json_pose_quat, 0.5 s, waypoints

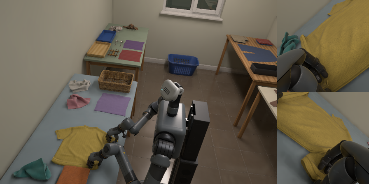R 427 -84 817, 0 -2 -100, 100 0 0, 22, tips 17 28 124, 25 66 125, 6 67 124, -14 66 121. L 485 139 818, 0 0 -100, -100 0 0, 22, tips 17 -26 123, 25 -65 125, 6 -64 124, -14 -65 121. Base. Camera 160 1061 2098, 8 -82 -57, -98 -16 9
{"right": {"position": [0.427, -0.084, 0.817], "rotation": [0.006, 0.706, 0.708, -0.005], "gripper": 0.022, "thumb": [0.017, 0.028, 0.124], "index": [0.025, 0.066, 0.125], "middle": [0.006, 0.067, 0.124], "ring": [-0.014, 0.066, 0.121]}, "left": {"position": [0.485, 0.139, 0.818], "rotation": [0.001, 0.708, -0.706, 0.001], "gripper": 0.022, "thumb": [0.017, -0.026, 0.123], "index": [0.025, -0.065, 0.125], "middle": [0.006, -0.064, 0.124], "ring": [-0.014, -0.065, 0.121]}, "base": [0.000, 0.000, 0.000]}

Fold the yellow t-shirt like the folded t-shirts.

{"right": {"position": [0.433, -0.085, 0.814], "rotation": [0.004, 0.706, 0.708, -0.010], "gripper": 0.003, "thumb": [0.017, 0.038, 0.124], "index": [0.024, 0.055, 0.125], "middle": [0.006, 0.058, 0.124], "ring": [-0.013, 0.054, 0.121]}, "left": {"position": [0.491, 0.139, 0.815], "rotation": [0.005, 0.708, -0.706, -0.001], "gripper": 0.008, "thumb": [0.017, -0.032, 0.123], "index": [0.024, -0.056, 0.125], "middle": [0.006, -0.056, 0.125], "ring": [-0.014, -0.055, 0.121]}}
